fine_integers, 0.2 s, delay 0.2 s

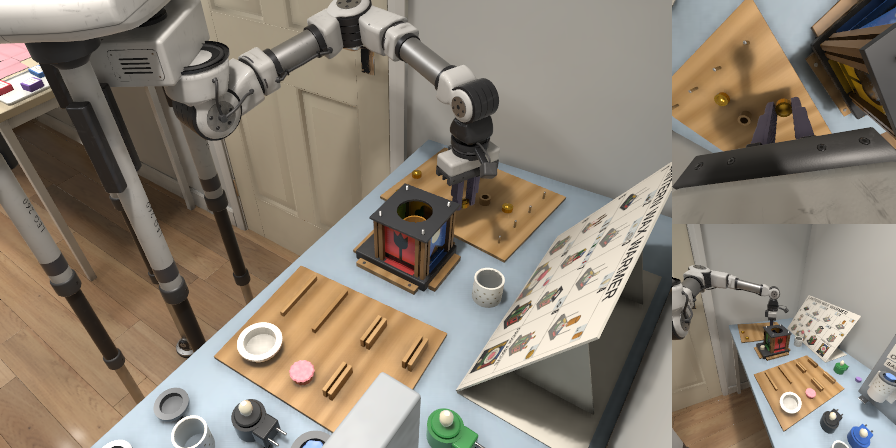R 743 -30 73, 0 0 -100, -84 -54 0, 22. Base. Camera 647 -860 754, -15 73 -66, 99 13 -8
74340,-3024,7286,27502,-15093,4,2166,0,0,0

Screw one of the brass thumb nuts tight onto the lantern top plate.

70060,-6039,14777,30398,-7868,-74,0,4,9,3
